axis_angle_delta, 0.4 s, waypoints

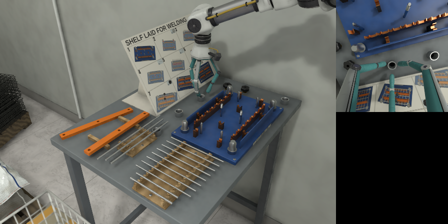R 300 -826 43, 0 0 -100, 100 5 0, 41, tips 0 -27 199, 23 13 199, -23 13 199. Base. Camera 468 234 640, -3 -84 -55, -100 5 -3

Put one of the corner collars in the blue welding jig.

position: 0.1 0.0 -2.5; gripper: 4.1; thumb: 0.0 0.0 0.0; index: 0.0 0.0 0.0; middle: 0.0 0.0 0.0
base: 0.0 0.0 0.0
